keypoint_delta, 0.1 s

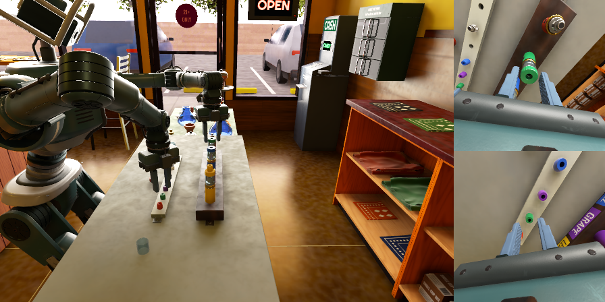R -194 444 753, 0 100 0, 74 0 68, 31. L -49 368 969, 0 100 0, 94 0 33, 37. Base. Camera 506, 1 40 92, 100 -2 0

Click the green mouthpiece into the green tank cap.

R500500500 L500500500500500501500500500 B500500500
